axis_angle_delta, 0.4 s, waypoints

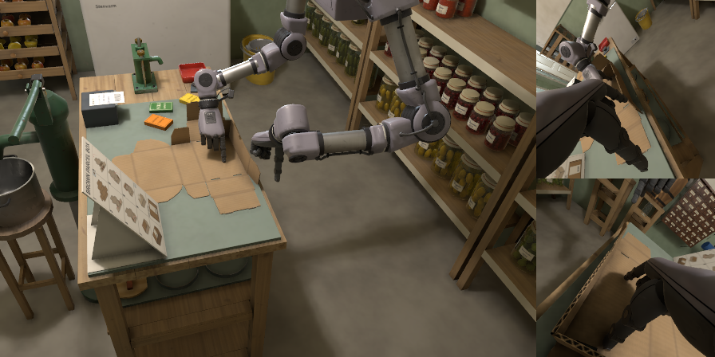R 346 -35 824, 0 1 -100, 4 100 1, 72, tips 16 -13 123, 26 104 125, 5 44 74, -11 40 66, -27 38 60. L 252 211 934, 13 9 -99, -9 99 8, 70, tips 15 12 123, 26 -102 126, 5 -43 75, -11 -40 66, -27 -38 59. Base. Camera 588 1114 1726, -26 -71 -66, -95 30 6

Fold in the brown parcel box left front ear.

right position: -0.3 0.0 -1.3; rotation: -0.91 -0.06 -0.41 0.6; gripper: 7.1; thumb: -0.2 0.2 0.0; index: 0.0 0.5 -0.2; middle: 0.0 0.0 0.1; ring: 0.0 0.0 0.0; little: 0.0 0.0 0.0
left position: -0.2 -2.0 -2.8; rotation: -0.25 -0.78 -0.58 0.9; gripper: 7.0; thumb: 0.0 -0.1 0.0; index: 0.0 -0.2 -0.1; middle: 0.0 0.0 0.0; ring: 0.0 0.0 0.0; little: 0.0 0.0 0.0
base: 0.0 0.0 0.0
